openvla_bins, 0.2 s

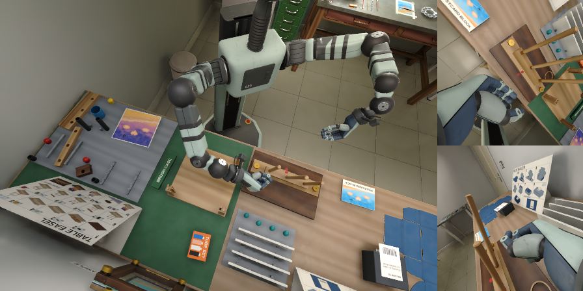R 187 115 779, 82 -27 50, 40 90 -17, 0, tips 29 55 85, 17 35 54, 5 34 54, -8 32 49. L 423 -49 829, -97 11 21, -23 -67 -70, 20, tips 12 -23 105, 18 -55 105, 3 -55 105, -10 -56 102. Base. Camera 962, 3 -42 -91

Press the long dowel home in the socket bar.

128 127 110 116 105 132 0 128 128 128 128 128 128 128 128 128 128 128 128 128 128 128 128 128 128 61 128 128 128 128 128 128 128 128 128 128 128 128 128 128 128
